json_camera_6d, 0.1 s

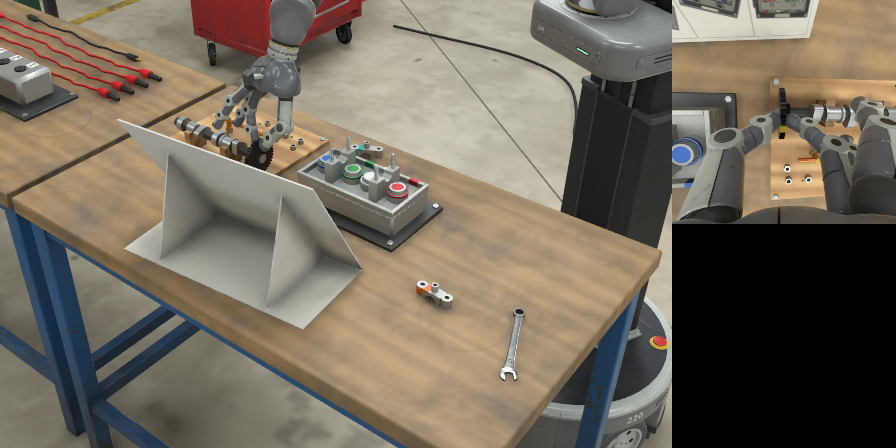R -156 -180 1794, -27 88 39, -76 -44 48, 3, tips 0 -15 176, 30 96 176, 0 11 178, -30 95 176. Base. Camera 1803, -1 -81 -58
{"arm": {"position": [-0.156, -0.180, 1.794], "rotation": [-0.598, 0.163, -0.785, -0.755, -0.442, 0.484], "gripper": 0.003, "thumb": [0.000, -0.015, 0.176], "index": [0.030, 0.096, 0.176], "middle": [0.000, 0.011, 0.178], "ring": [-0.030, 0.095, 0.176]}, "base": [0.000, 0.000, 0.000]}

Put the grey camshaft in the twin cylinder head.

{"arm": {"position": [-0.164, -0.174, 1.788], "rotation": [-0.597, 0.161, -0.786, -0.755, -0.443, 0.483], "gripper": 0.000, "thumb": [0.000, -0.007, 0.172], "index": [0.030, 0.094, 0.176], "middle": [0.000, -0.003, 0.172], "ring": [-0.030, 0.095, 0.176]}, "base": [0.000, 0.000, 0.000]}
